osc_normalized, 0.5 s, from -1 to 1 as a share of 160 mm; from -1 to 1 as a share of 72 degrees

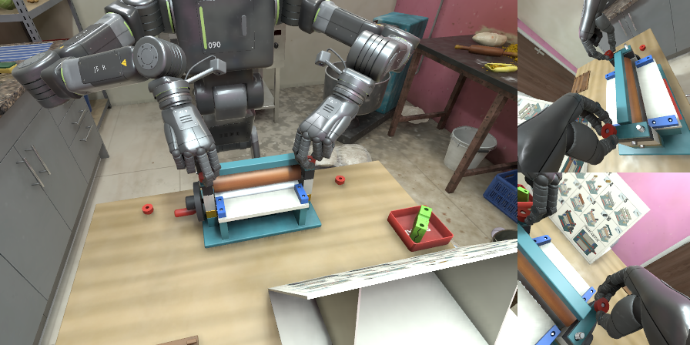R 510 -121 1058, 0 1 -100, 96 28 0, 14, tips 11 34 123, 26 60 124, 8 66 126, -10 43 56, -22 42 51. L 521 102 1057, 1 0 -100, -38 93 0, 12, tips 24 -34 123, 25 -65 126, 5 -57 124, -10 -43 56, -22 -42 51. Base. Camera 966 -112 1429, -75 17 -64, 23 97 -1

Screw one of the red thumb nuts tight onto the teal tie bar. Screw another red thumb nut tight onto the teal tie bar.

[0.000, 0.002, 0.000, 0.000, 0.000, 0.000, 0.61, -0.120, -0.209, 0.097, 0.022, 0.098, 0.033, -0.004, 0.149, 0.071, 0.000, 0.000, 0.000, 0.000, 0.000, 0.000, 0.001, 0.002, -0.001, 0.000, 0.000, 0.000, 0.63, 0.095, 0.192, 0.085, 0.029, -0.165, 0.059, -0.006, -0.070, 0.030, 0.000, 0.000, 0.000, 0.000, 0.000, 0.000, 0.000, 0.000, 0.000]
